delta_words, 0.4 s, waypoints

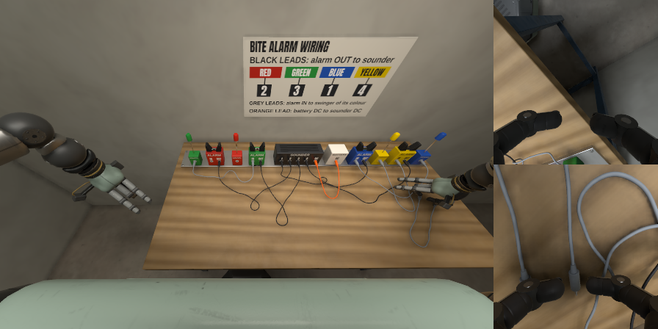R 751 640 324, 5 98 18, -80 -7 60, 19, tips 0 -20 128, 23 102 129, 0 17 129, -23 102 130. L -426 536 298, 13 99 8, -77 5 63, 25, tips 0 22 129, 23 -103 129, 0 -20 131, -23 -102 129. Base. Head 0 52. Camera 664, 0 79 62, 100 0 0

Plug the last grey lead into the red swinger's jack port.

R down 23 near 1 tipaway 0 close 8t500505501i500500500m500495501r500501499 L right 0 tipaway 0t500500500i500500500m500500500r500500500 B500500500 E499500
